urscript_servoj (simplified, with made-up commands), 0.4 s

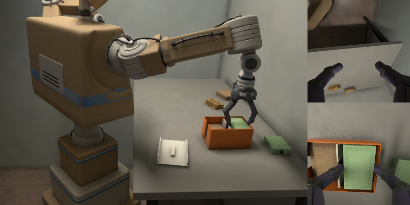R joints 121 50 -128 91 -74 18 165, 408 -427 86, -1 0 -100, 79 -62 -1, 56, tips 0 -37 146, 0 36 147. L joints 136 65 -115 138 -70 3 34, 374 310 176, 42 -17 -89, 60 79 13, 66, tips 0 42 146, 0 -41 147. Torso joints 439. Base. Camera -455 -868 533, 63 67 -38, 74 -68 3
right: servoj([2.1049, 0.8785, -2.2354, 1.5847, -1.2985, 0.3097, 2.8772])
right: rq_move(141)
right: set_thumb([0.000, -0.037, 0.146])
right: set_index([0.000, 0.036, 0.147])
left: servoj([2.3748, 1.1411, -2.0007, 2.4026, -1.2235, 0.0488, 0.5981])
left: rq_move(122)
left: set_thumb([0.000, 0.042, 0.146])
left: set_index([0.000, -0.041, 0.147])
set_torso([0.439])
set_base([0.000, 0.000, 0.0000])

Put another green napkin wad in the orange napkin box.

right: servoj([2.0508, 0.8850, -2.2459, 1.5886, -1.2396, 0.2719, 2.8880])
right: rq_move(172)
right: set_thumb([0.000, -0.032, 0.146])
right: set_index([0.000, 0.029, 0.146])
left: servoj([2.3758, 1.1413, -2.0002, 2.4033, -1.2241, 0.0495, 0.5988])
left: set_thumb([0.000, 0.041, 0.146])
set_base([0.000, 0.000, 0.0005])
